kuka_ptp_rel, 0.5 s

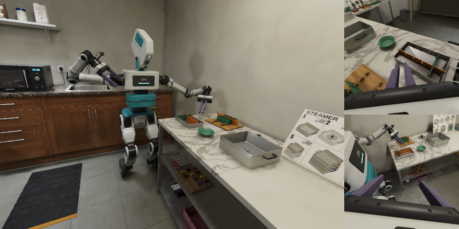R joints 73 95 -35 119 -36 84 -21, 314 -248 320, 19 73 -66, 89 -41 -20, 128. L joints 13 62 6 92 -83 76 -47, 518 393 93, 50 -56 -66, -74 -67 0, 16. Torso joints 283. Base. Camera 1523 -412 466, -84 44 -31, 45 89 5

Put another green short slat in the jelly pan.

R: PTP_REL {A1 -0.07, A2 0.15, A3 -0.15, A4 0.13, A5 0.02, A6 -0.18, A7 -0.18}
L: PTP_REL {A1 0.12, A2 0.13, A3 -0.14, A4 -1.38, A5 -11.60, A6 -9.41, A7 15.77}
SET_torso({t1 1.0})
